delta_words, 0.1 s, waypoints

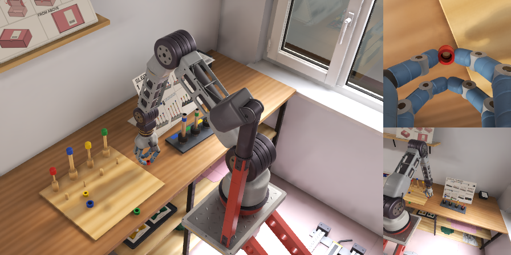R -110 1371 1369, 0 100 0, -88 0 -48, 13, tips 18 -15 145, 18 14 145, -18 6 142, -18 -6 142. Base. Camera 1425, 4 65 76, 100 -6 0

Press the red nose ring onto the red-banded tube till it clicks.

R left 3 near 2 cw 6 close 13t500512495i500482492m500492495r500509496 B500499500
